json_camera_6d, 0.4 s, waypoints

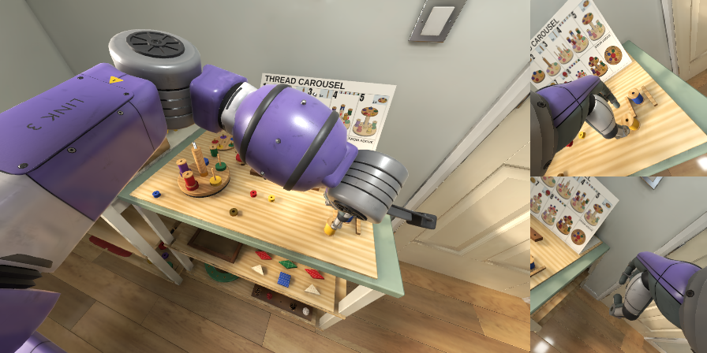R 466 12 283, 0 73 68, 17 -67 72, 12, tips 17 28 106, 18 66 108, 6 43 74, -10 40 66. L 169 90 418, -1 73 68, -33 64 -69, 26, tips 15 -18 124, 15 -75 125, 7 -43 74, -10 -40 66. Base. Head 20 43. Camera 434, 0 -73 -68
{"right": {"position": [0.466, 0.012, 0.283], "rotation": [-0.985, -0.116, 0.125, 0.170, -0.672, 0.721], "gripper": 0.012, "thumb": [0.017, 0.028, 0.106], "index": [0.018, 0.066, 0.108], "middle": [0.006, 0.043, 0.074], "ring": [-0.010, 0.040, 0.066]}, "left": {"position": [0.169, 0.090, 0.418], "rotation": [0.945, 0.227, -0.235, -0.327, 0.644, -0.692], "gripper": 0.026, "thumb": [0.015, -0.018, 0.124], "index": [0.015, -0.075, 0.125], "middle": [0.007, -0.043, 0.074], "ring": [-0.010, -0.040, 0.066]}, "base": [0.000, 0.000, 0.000], "head": [0.341, 0.754]}

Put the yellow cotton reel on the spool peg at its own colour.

{"right": {"position": [0.466, 0.012, 0.283], "rotation": [-0.985, -0.116, 0.125, 0.170, -0.672, 0.721], "gripper": 0.012, "thumb": [0.017, 0.027, 0.106], "index": [0.017, 0.066, 0.108], "middle": [0.006, 0.043, 0.074], "ring": [-0.010, 0.040, 0.066]}, "left": {"position": [0.168, 0.118, 0.445], "rotation": [0.943, 0.229, -0.240, -0.331, 0.645, -0.688], "gripper": 0.026, "thumb": [0.015, -0.018, 0.124], "index": [0.015, -0.075, 0.125], "middle": [0.007, -0.043, 0.074], "ring": [-0.010, -0.040, 0.066]}, "base": [0.000, 0.000, 0.000], "head": [0.341, 0.754]}
